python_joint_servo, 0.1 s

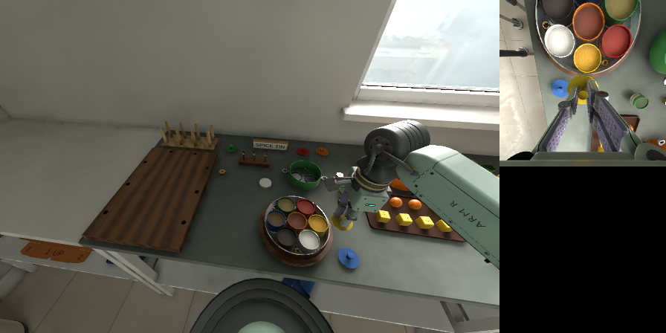R joints 100 100 -75 128 -73 96 -60, 526 -201 111, 0 -1 -100, 100 1 0, 14. Torso joints 619. Base. Camera 237 12 552, 70 10 -70, 14 -99 0
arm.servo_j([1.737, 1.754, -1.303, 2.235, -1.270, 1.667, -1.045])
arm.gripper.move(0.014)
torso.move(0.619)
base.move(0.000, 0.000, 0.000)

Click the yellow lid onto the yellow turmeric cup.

arm.servo_j([1.663, 1.769, -1.304, 2.279, -1.250, 1.637, -0.928])
arm.gripper.move(0.000)
